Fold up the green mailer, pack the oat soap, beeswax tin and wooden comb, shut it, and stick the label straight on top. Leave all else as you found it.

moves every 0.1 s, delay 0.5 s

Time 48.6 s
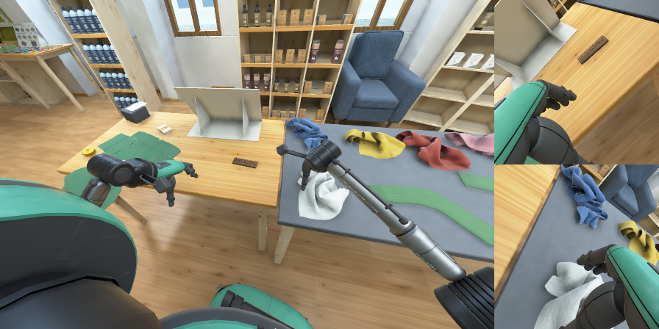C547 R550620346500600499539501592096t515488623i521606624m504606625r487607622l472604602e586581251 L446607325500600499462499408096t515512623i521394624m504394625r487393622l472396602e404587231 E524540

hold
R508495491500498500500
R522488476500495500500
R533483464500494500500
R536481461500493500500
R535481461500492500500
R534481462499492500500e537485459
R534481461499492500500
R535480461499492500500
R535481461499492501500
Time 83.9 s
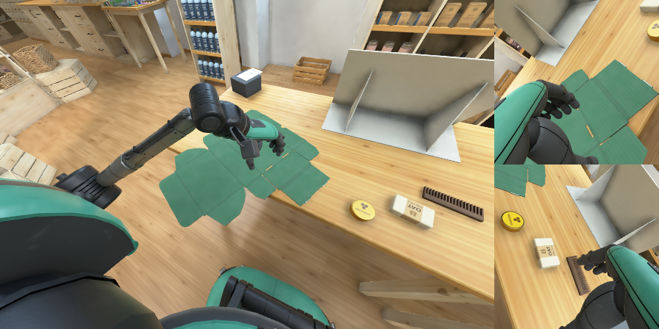C553 R616577260500600500487500599096t515488623i521606624m504606625r487607622l472604602e604507157 L506588320500600500416500446069t515495624i521410625m504411625r487411621l473411609e408571289 E524540

B491504505
B492504505
B492504505
B492504505
B493503504
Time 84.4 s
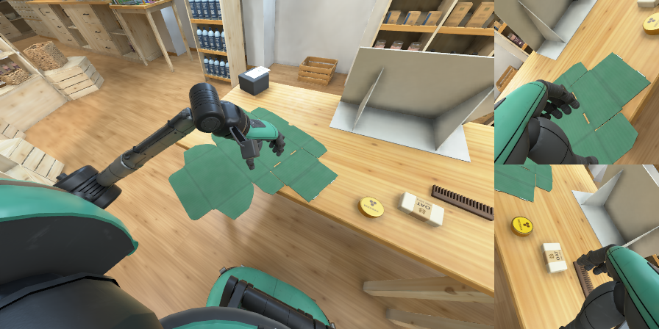C553 R616577260500600500487500599096t515488623i521606624m504606625r487607622l472604602e605507157 L506588320500600500416500446069t515495624i521410625m504411625r487411621l473411609e409571290 E524540

B494503503
B495502503
B496502503
B497501502
B498501501
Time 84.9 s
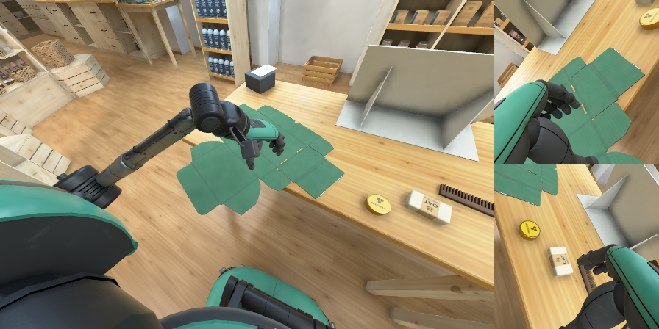C553 R616577260500600500487500599096t515488623i521606624m504606625r487607622l472604602e605507157 L506588320500600500416500446069t515495624i521410625m504411625r487411621l473411609e408571290 E524540

B498501501
hold
hold
hold
hold
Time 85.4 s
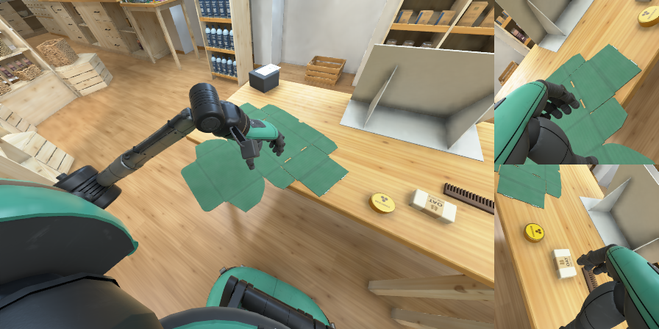C553 R616577260500600500487500599096t515488623i521606624m504606625r487607622l472604602e605507157 L506588320500600500416500446069t515495624i521410625m504411625r487411621l473411609e409571290 E524540

hold
hold
hold
hold
hold
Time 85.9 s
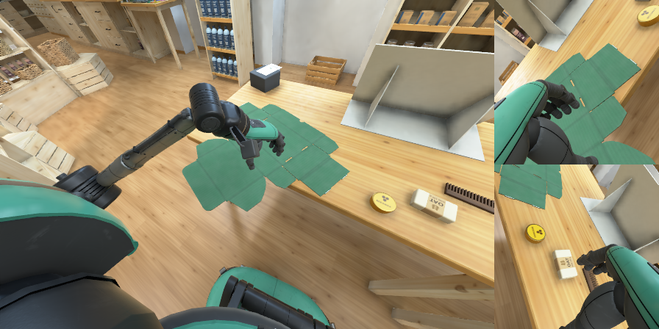C553 R616577260500600500487500599096t515488623i521606624m504606625r487607622l472604602e605507157 L506588320500600500416500446069t515495624i521410625m504411625r487411621l473411609e409571290 E524540

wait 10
E502500
E517501
E544504
E580507
E612509
E635511
E644512
E638511
E617510
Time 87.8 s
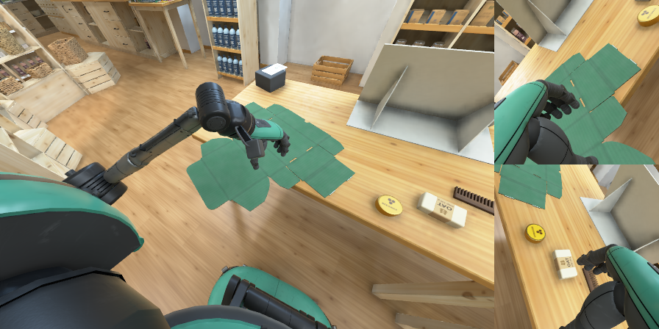C553 R618577254500600500492500600096t515488623i521606624m504606625r487607622l472604602e601507152 L511588320500600500413500451069t515495624i521410625m504411625r487411621l473411609e412571295 E527541

E584507
hold
hold
hold
hold
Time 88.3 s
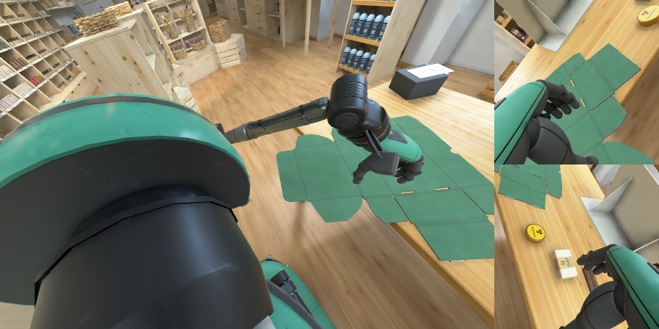C549 R610578182500600500553500585096t515488623i521606624m504606625r487607622l472604602e536509110 L563590298500600500401500512069t515495624i521410625m504411625r487411621l473411609e469573337 E563544

hold
hold
hold
E494500
E475502
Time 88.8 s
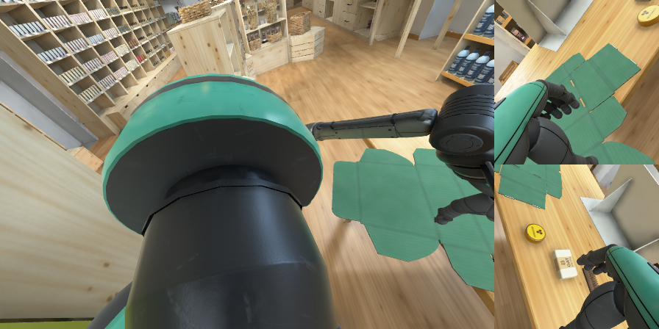C546 R591579153500600500575500566096t515488623i521606624m504606625r487607622l472604602e499510106 L581591278500600500409500541069t515495624i521410625m504411625r487411621l473411609e502574342 E580545

E445504
E410507
E379509
E356510
E345511
E347511
E361510
E387508
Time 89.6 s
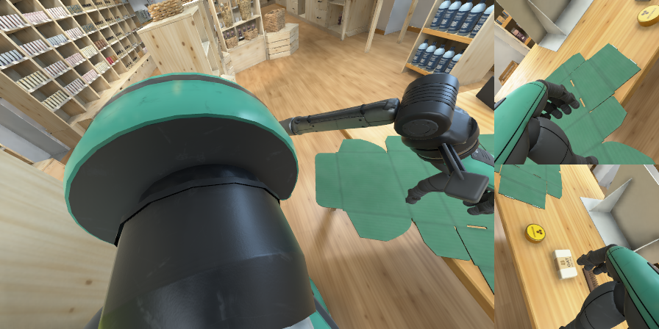C550 R607578175500600500558500581096t515488623i521606624m504606625r487607622l472604602e528508108 L568589294500600500402500519069t515495624i521410625m504411625r487411621l473411609e476573339 E567546

E422506
hold
hold
hold
hold
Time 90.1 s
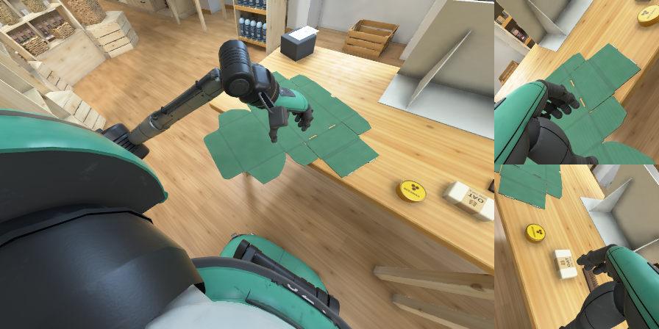C561 R618574254500600500493500600096t515488623i521606624m504606625r487607622l472604602e600505153 L513586322500600500412500452069t515495624i521410625m504411625r487411621l473411609e413569299 E528549

hold
hold
hold
Rm500499500
Ri498500500m500485500r500492501l500499501
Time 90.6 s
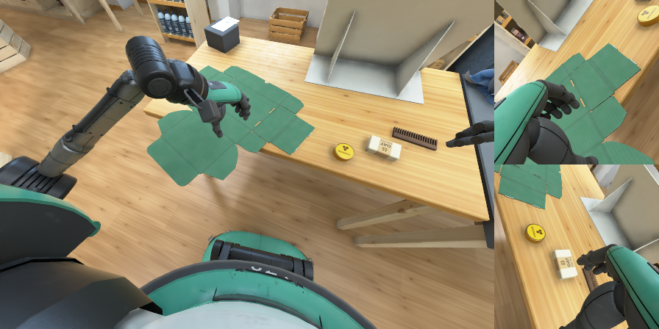C563 R608573284500600500468500595096t515488623i521606624m504606625r487607622l472604602e617504181 L488585322500600500428500431069t515495624i521410625m504411625r487411621l473411609e399568273 E512550

Ri496500500m500453485r500462496l502480507
Ri495500500m501444465r502437471l505448499
Rm502456453r502445450l507437472
Ri498500500m502481463r502471454l505457453
Rr501494474l502484460
Rl500500480
Rl501500497
Rm500500499r500500498l501500498 Lt505498501i500497500m500499500
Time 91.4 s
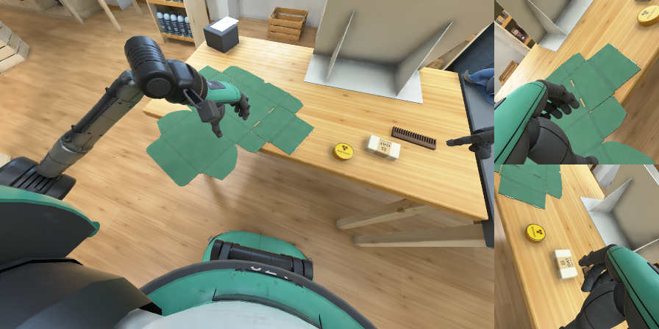C563 R608573284500600500467500595077t515488623i517605624m505554603r488555608l475568608e617504181 L488585322500600500428500431069t515495624i521410625m504411625r487411621l473411609e399568273 E512550

Rr500500498l500500498 Lt530483500i501485497m500489501r500496500l499497499
Rr500500498l500500498 Lt552457488i503471491m500469498r499485498l497491496
Rr500500498l500500499 Lt552433469i505458479m500453490r498466493l493483492
Rr500500498 Lt522423454i504465479m501454481r496452479l489473482
Lt492438460i503479485m501467479r496462479l490475481
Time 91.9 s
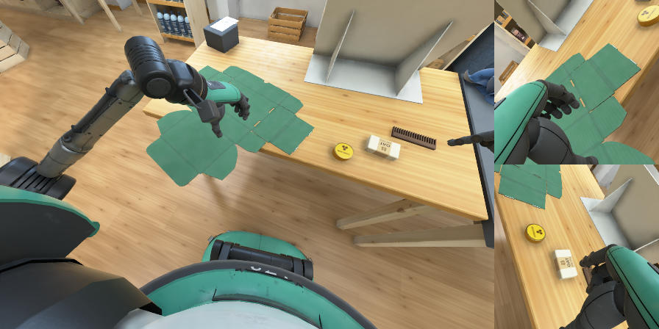C563 R608573284500600500467500595072t515488623i516605624m506544575r490540570l479539562e617504181 L488585322500600500428500431069t515495624i521410625m504411625r487411621l473411609e399568273 E512550

Lt480463476i501491492l493482484
Rr500501499 Lt487487492i501498498m500495496l497490489
Lt494502505i501506506m500519514r500508507l499497496
Lt493511513i502514512m500577519r503555522l502521513
Lt486518517i502526518m501607482r507597498l510564510
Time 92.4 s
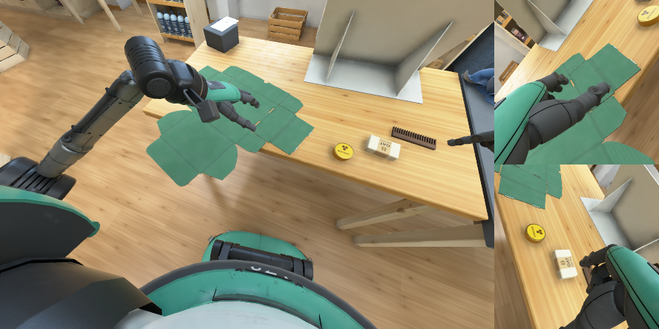C563 R608573284500600500467500595072t515488623i516605624m506544574r490540567l479539560e617504181 L488585322500600500428500431037t572411583i526363603m504355610r484363605l464388597e399568273 E512550

Lt478519513i502520513m501586446r507593456l516581477
Lm501539445r508553441l513558452
Lt489507503i500507503r503511460l508522458
Lm500500493r499500488l503501482
Lt499502501m500499495r499499494l501499495
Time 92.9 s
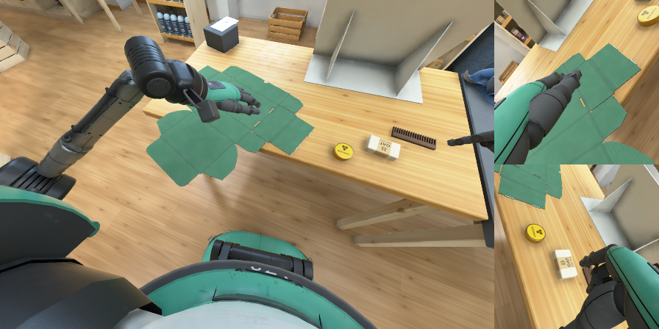C563 R608573284500600500467500595072t515488623i516605624m506544574r490540566l479539560e617504181 L488585322500600500428500431006t554404584i528370610m505397626r484388618l462391599e399568273 E512550

R489502504500499500500 L494502496500504501500l501499496
R470506513499498500500 L483506489499510503500
R453510520499496499500t500501500i500499500 L473509483499515504500t500501499r500500499
R448510523499496499500 L470511482499518504500
R447510522499496499500t500503501i500497501 L470511481498518505500
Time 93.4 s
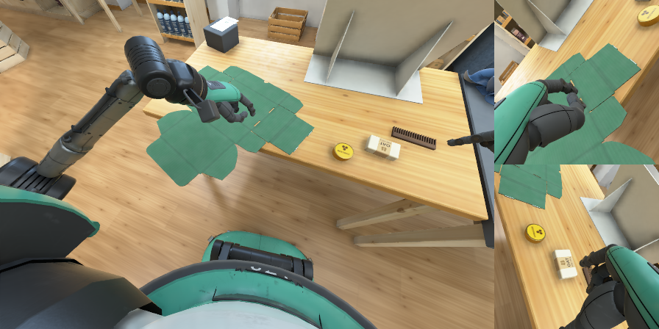C563 R608573284500600500467500595072t515488623i516605624m506544574r490540566l479539560e617504181 L488585322500600500428500431000t533420595i529390621m505460568r490463562l478464558e399568273 E512550

R448511522499496499500t500500501i499500500 L471511481498518505500t499500500
R453510520499496500500 L473509483498516504500
R461507518500497500500i500501500 L477508486499513504500
R467506515500498499500 L481507488499511503500e489464490
R467506514500498499500t500501500 L483507488499511503500e493483488
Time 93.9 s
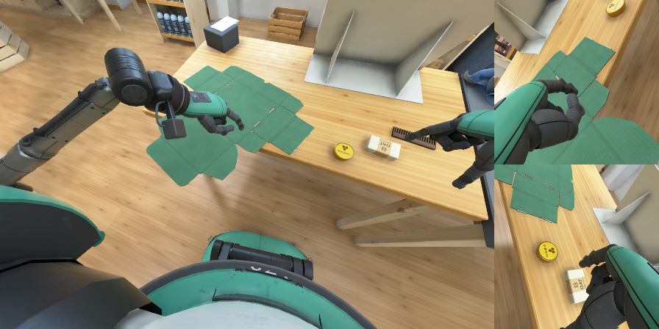C563 R587578293501600498462503592070t515489623i516604624m506544574r490540566l479539560e625510195 L476589314494600499413494451000t533422594i529390621m505459564r490462559l478463555e386557263 E512550

R461508517499497499500i500499500 L479508485498514503500
R453510520499496499500e483556555 L473510482498516504500
R448511522499496499500e475549558 L468512481498517505500
R447510522499496499500i500502499e470539556 L468512480498518506500
R447510521499496499500 L469511480498518506500
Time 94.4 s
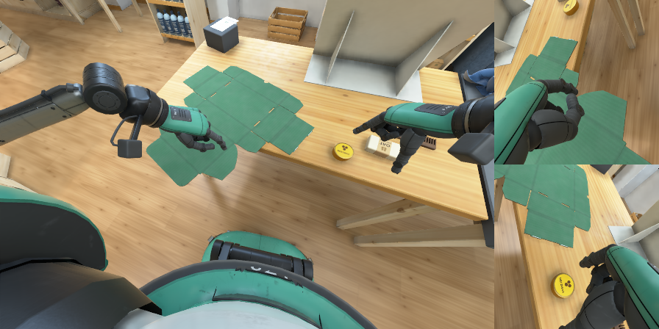C563 R569582301503600496458504590070t515489623i515604624m506544574r490540566l479539560e629532211 L466593307488599499405488470000t532422594i529390621m505459564r490462559l478463555e378541257 E512550

R448511521499495499500t500501500 L473510482498516505500
R448510522499495500500 L483506489499510504500
R448510522499496500500t500501501i500504499 L493502496499504502500
R448511522499496500500
R448511522499496499500i500503499 L500500500
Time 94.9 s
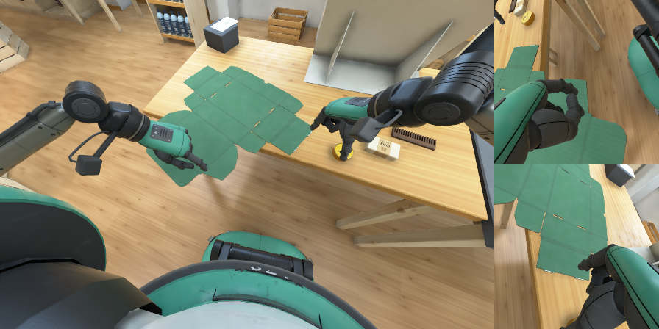C563 R545587311504600494452507587066t515490623i515599626m506544574r490540566l479539560e620557237 L452598298481598501402481499000t532422594i529390621m505459564r490462559l478463555e379552243 E512550

R448511522499496499500
R448511522500496500500t500501500i500499500
R449511522500496500500
R449511522499496500500e455494524
R449511522499496500500
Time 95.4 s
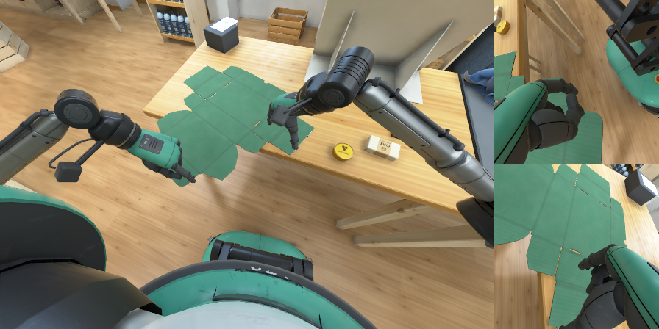C563 R519593322506599491446511583067t515491624i515602625m506544574r490540566l479539560e600567260 L446600295478598503403478511000t532422594i529390621m505459564r490462559l478463555e380555236 E512550

R453510521500496500500
R471506513
R489502505
hold
hold
